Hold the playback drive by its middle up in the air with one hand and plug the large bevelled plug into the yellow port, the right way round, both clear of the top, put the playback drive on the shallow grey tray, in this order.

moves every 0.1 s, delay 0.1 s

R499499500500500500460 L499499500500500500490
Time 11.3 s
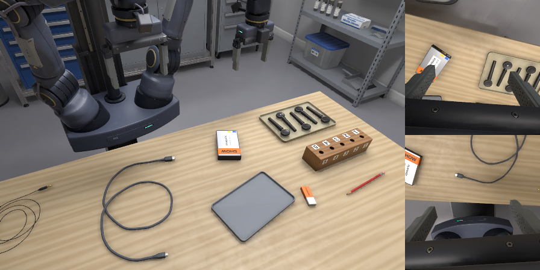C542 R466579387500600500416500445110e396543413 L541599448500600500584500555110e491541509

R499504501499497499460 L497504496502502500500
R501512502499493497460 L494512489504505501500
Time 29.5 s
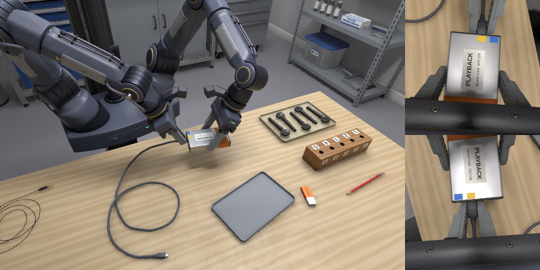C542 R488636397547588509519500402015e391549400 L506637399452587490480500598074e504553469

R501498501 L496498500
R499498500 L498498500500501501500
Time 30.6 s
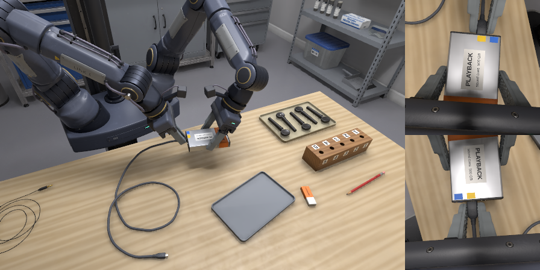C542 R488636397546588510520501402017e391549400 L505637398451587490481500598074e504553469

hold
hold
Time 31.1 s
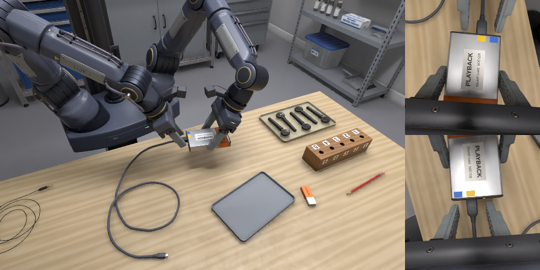C542 R488636397546588510519501402040e391549400 L506637399451587490481500598074e504553469

R492486499
R488478498
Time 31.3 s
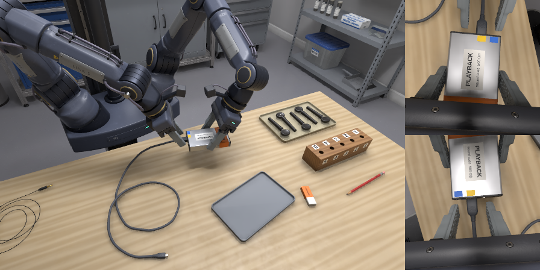C542 R486634396546588510519501402040e389548401 L506637399451587490481500598074e504553469

R484474498
R482473497
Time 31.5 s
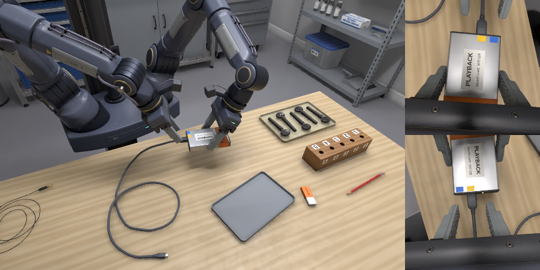C542 R484630396546588510519501402040e387548402 L506637399451587490481500598074e504553469

R482477497
R486483498
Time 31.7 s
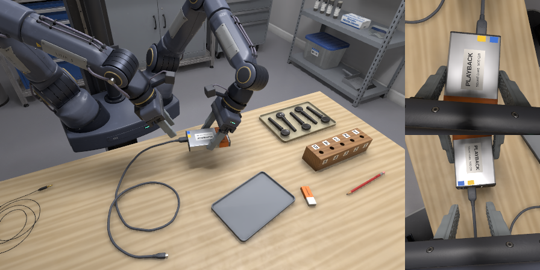C542 R480624395546588509519500402040e382546404 L506637399451587490481500598074e504553469

hold
hold
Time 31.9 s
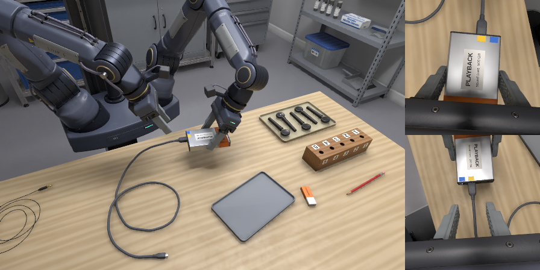C542 R478621395546588510519500402040e378545406 L506637399451587490481500598074e504553469

hold
hold
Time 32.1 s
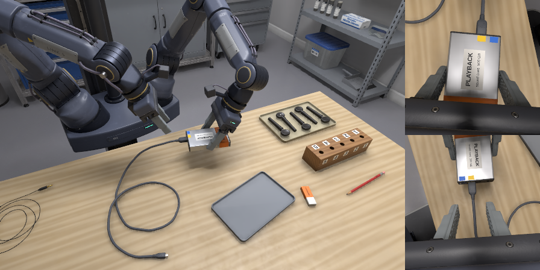C542 R478621395546588510519501402040e378545406 L506637399451587490481500598074e504553469

R499499501 L508500490500496500500
L517502479500492500500
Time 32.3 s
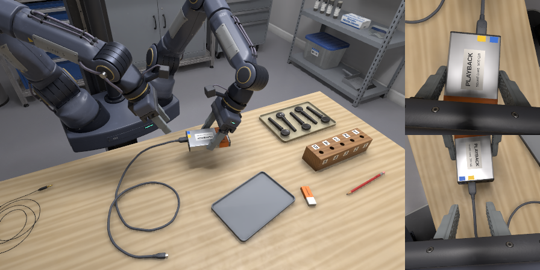C542 R478621395546588510519501402040e378545406 L506637398451587490480500598074e504553469

L525505469500489501500
L529505463499487500500
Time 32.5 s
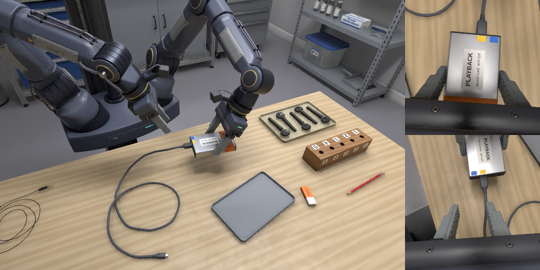C542 R478621395546588510519501402040e378545406 L512638390452587486471499596074e506558463

L533506459499486500500
L532505459499486500500
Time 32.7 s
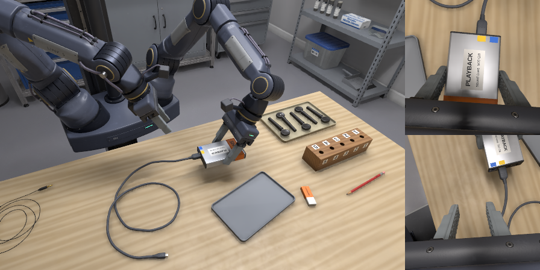C542 R478621395546588510519501402040e378545406 L519640381454587481462500592074e509563457

L532506459499485500500
L532507459499485500500
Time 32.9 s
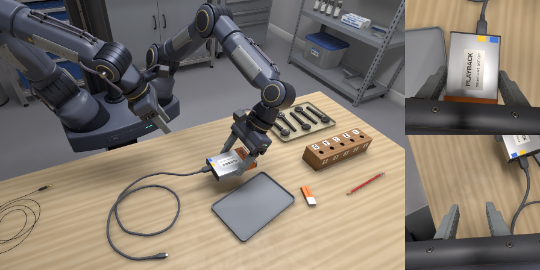C542 R478621395546588510519501402040e378545406 L524641375455586478455500589074e510567454

L531511461499487500500
L528515465499489500500
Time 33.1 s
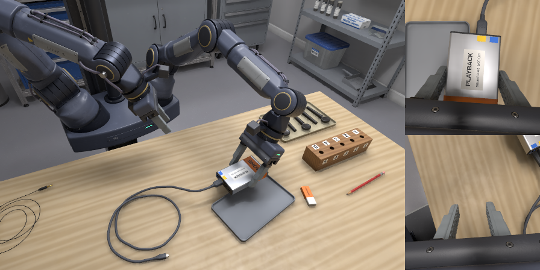C542 R478621395546588510519501402040e378545406 L533644364458586472444500583074e513581444

L519519476499492500500
L508521487
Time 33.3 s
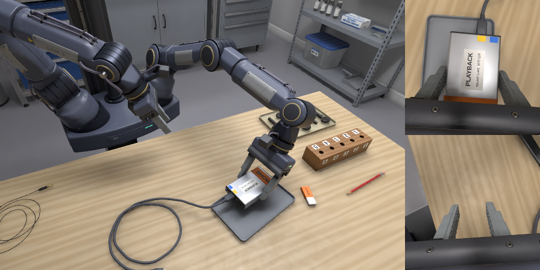C542 R478621395546588510519501402040e378545406 L537647359460586470440500580074e514587441

L502516495
L501510498
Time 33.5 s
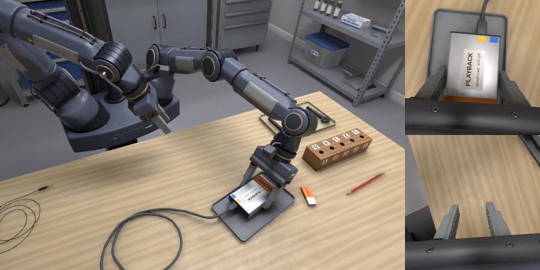C542 R478621395546588510519501402040e378545406 L538652356460586469439500579074e515594438

L500504499
hold
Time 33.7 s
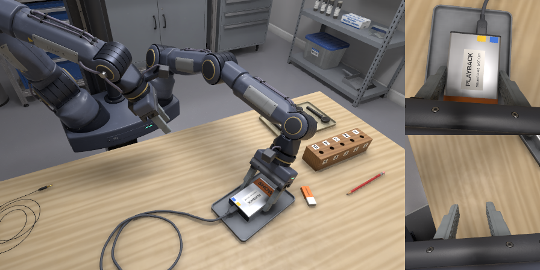C542 R478621395546588510519501402040e378545406 L538653356460586469438500579075e515596437

hold
L499501501500500500510
hold
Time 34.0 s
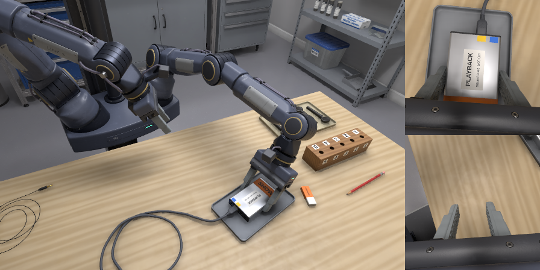C542 R478621395546588510519501402040e378545406 L538653356460586469439500579074e515597437

hold
hold
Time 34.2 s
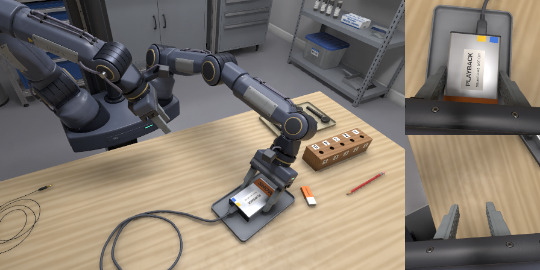C542 R478621395546588510519501402040e378545406 L538653356460586469439500579074e515597437

hold
hold
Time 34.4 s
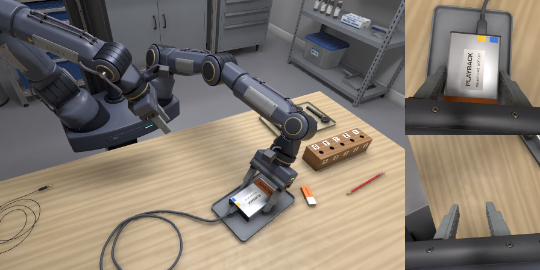C542 R478621395546588510519501402040e378545406 L538654356460586469439500579084e515597437

L499498501
L499485502
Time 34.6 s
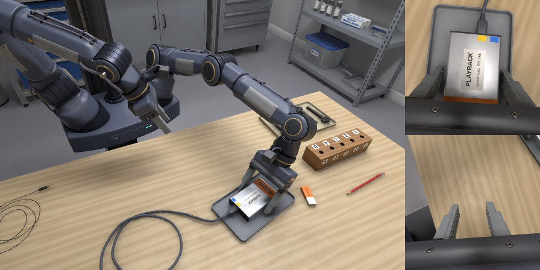C542 R478621395546588510519501402040e378545406 L538654356460586469439500579084e515597437

L498468504
L494456509
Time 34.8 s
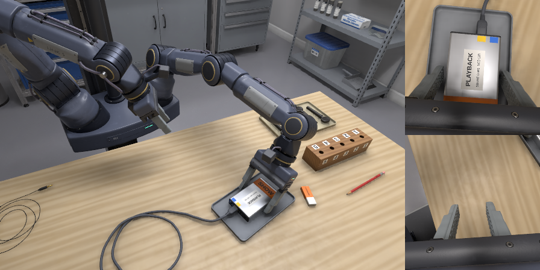C542 R478621395546588510519501402040e378545406 L538650356460586469439500579084e515595438

L489455516
L488460519
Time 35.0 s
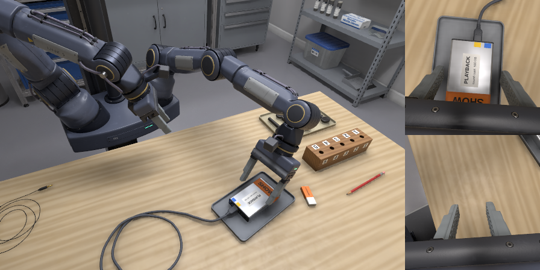C542 R478621395546588510520501402040e378545406 L538643357460586469438500579084e514591439

L489466520
L492480513
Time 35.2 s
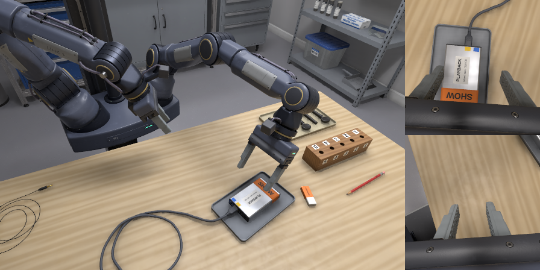C542 R478621395546588510520501402040e378545406 L535632362460586469438500579084e512577446

L496491506
hold
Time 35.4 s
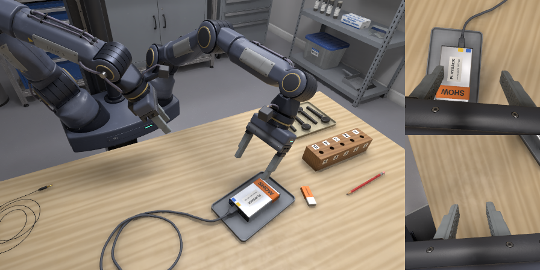C542 R478621395546588510520501402040e378545406 L533629364460586468438500579084e511575447

hold
hold
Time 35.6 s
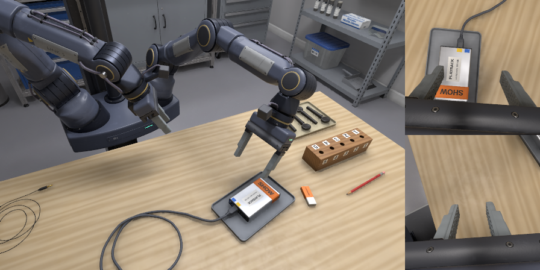C542 R478621395546588510519501402040e378545406 L533629365460586469438500579084e511575447

hold
hold
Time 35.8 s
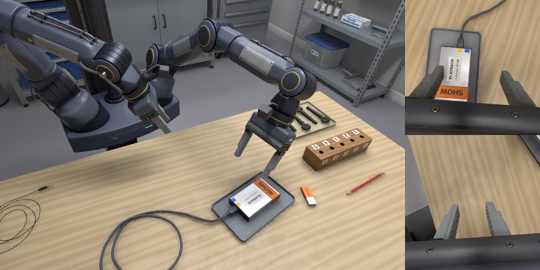C542 R478621395546588510519501402040e378545406 L533629365460586469438500579084e511575447

hold
hold
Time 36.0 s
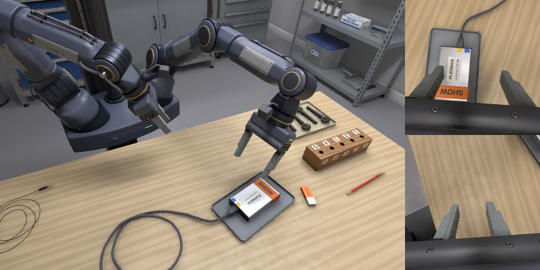C542 R478621395546588510519501402040e378545406 L533629365460586469439500579084e511575447

hold
hold
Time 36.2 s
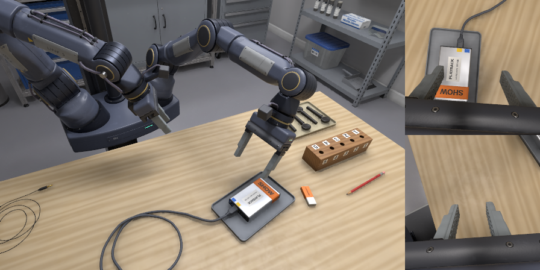C542 R478621395546588510520501402040e378545406 L533629365460586469439500579084e511575447

hold
hold
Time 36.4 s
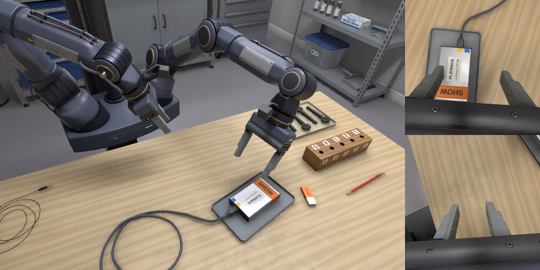C542 R478621395546588510520501402040e378545406 L533629365460586469439500579084e511575447

done
